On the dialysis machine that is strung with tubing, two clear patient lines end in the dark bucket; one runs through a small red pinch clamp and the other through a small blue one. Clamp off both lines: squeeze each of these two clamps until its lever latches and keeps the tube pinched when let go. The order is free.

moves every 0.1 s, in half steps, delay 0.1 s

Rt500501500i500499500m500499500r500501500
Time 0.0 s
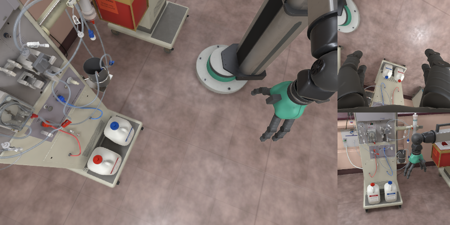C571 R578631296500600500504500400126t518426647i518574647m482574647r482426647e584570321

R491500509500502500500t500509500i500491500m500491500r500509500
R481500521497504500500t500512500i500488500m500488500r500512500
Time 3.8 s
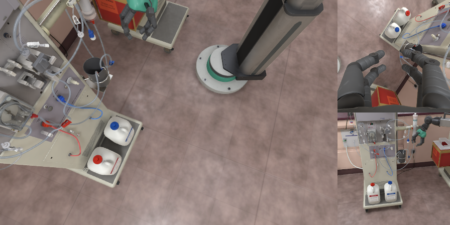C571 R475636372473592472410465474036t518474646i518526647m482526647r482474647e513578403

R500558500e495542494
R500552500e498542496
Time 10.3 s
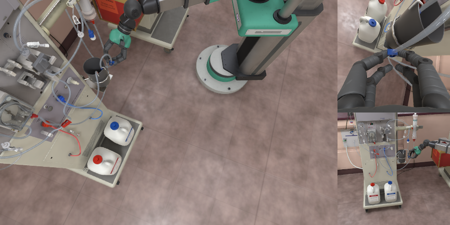C571 R438690382451574454416446503016t518483647i518515647m482510647r482490647e491645421

Rt500514494i500479490m500482490r500518490
Rt500526487i500463478m500467477r500533477
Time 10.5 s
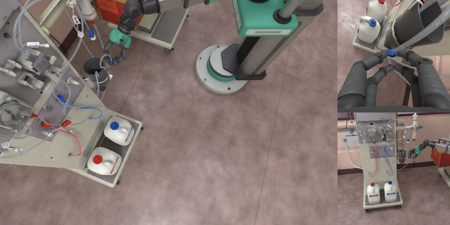C571 R438690382451574454416446503016t518483647i518515647m482507647r482493647e491645421

Rt500534479i500455466m500458464r500542464
Ri500458469m500460466r500541466
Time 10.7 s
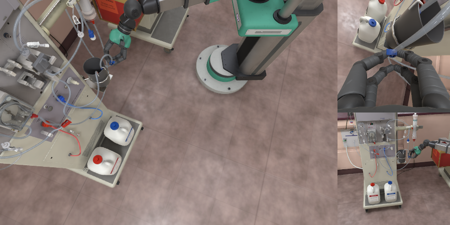C571 R438690382451574454416446503008t518486646i518510645m482505645r482495646e491645421

Ri500458468m500460466
Rt500530481
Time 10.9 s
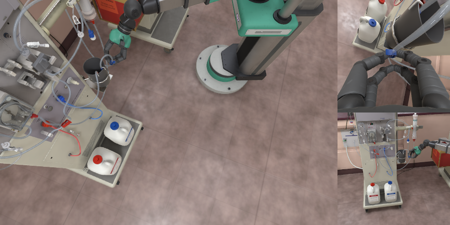C571 R438690382451574454416446503007t518487645i518510645m482504645r482495645e491645421

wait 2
Rt500516492i500475487m500477486r500524486
Rt500500501i500499500m500499500r500501500
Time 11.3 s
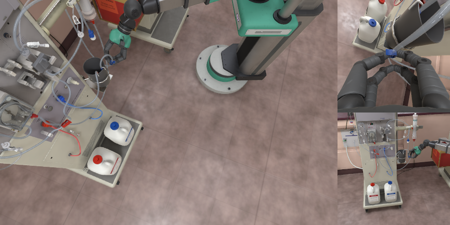C571 R438690382451574454416446503007t518487645i518510645m482504645r482495645e491645421

Rt500499500i500501500m500501500r500499500
Rt500498500i500502500m500502500r500498500
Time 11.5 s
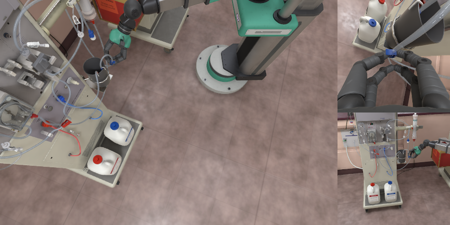C571 R438690382451574454416446503010t518486646i518511646m482506646r482494646e491645421

Rt500497499i500503499m500503499r500497499
Rt500492500i500508500m500511500r500489500
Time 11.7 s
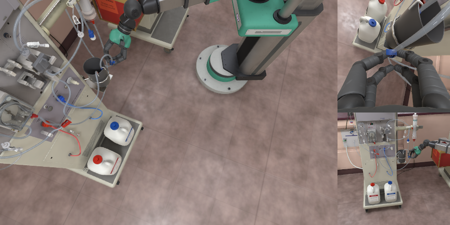C571 R438690382451574454416446503013t518484645i518513646m482507646r482492646e491645421

Rt500491501i500509501m500513501r500487501
Rt500495501i500506501m500511501r500489501
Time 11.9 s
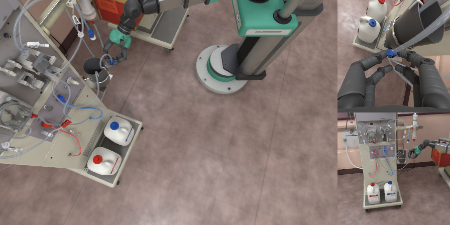C571 R438690382451574454416446503022t518480645i518517646m482513645r482487646e491645421

Rt500500501
Ri500501500m500503500r500497500
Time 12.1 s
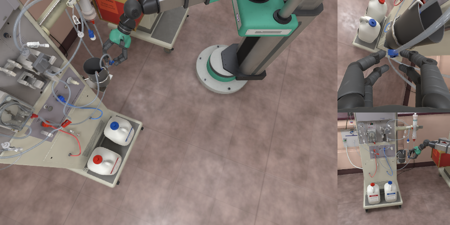C571 R438690382451574454416446503029t518476646i518521646m482519646r482480646e491645421

hold
hold
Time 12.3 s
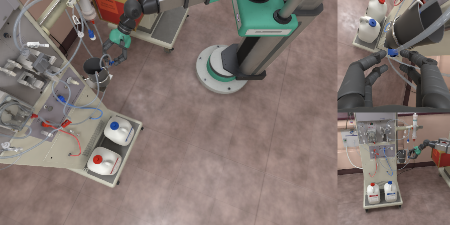C571 R438690382451574454416446503028t518478647i518521646m482521646r482479646e491645421

hold
hold
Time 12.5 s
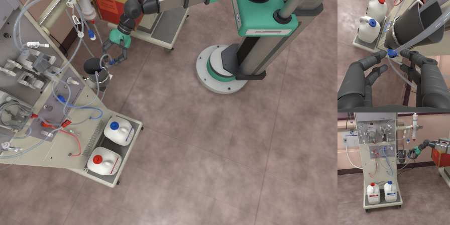C571 R438690382451574454416446503028t518478647i518521646m482521646r482478646e491645421

R501500508t500496500i500505500m500505500r500496500
R505498521499500502500
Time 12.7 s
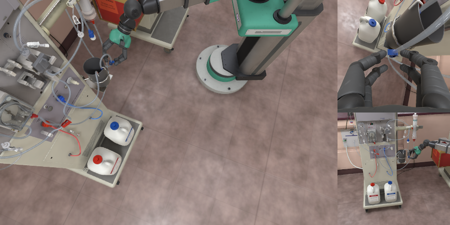C571 R438690383451574454416446503028t518478647i518522646m482522646r482478646e491645421

R515498528498500503500
R525496527496500502500i500501500
